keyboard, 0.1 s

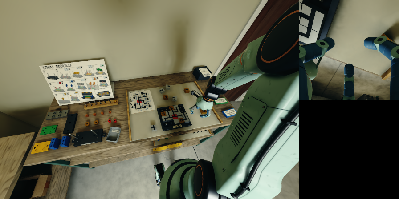R 320 599 340, 0 100 0, 99 0 13, 54, tips 0 -35 147, 31 18 146, -30 17 146. Base. Camera 682, 0 80 59, 100 0 0

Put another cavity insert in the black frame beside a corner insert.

> d18 f4 w9 e1
